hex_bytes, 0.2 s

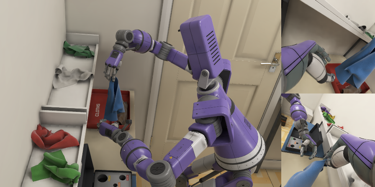R -52 922 1360, -8 98 -19, -39 -21 -90, 0, tips 12 45 123, 21 49 125, 1 50 127, -13 46 122. L -49 1099 1233, 10 42 90, 99 0 -11, 38, tips 15 -20 124, 21 -73 125, 4 -73 125, -13 -73 122. Base. Camera 1305, 6 59 80, 100 -9 0

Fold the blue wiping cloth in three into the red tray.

800800800800800800FFF80080080080080080080080080080080080081D8008207E180080FA6E7FE7D08008008348008008437FB80084B7FB800800800
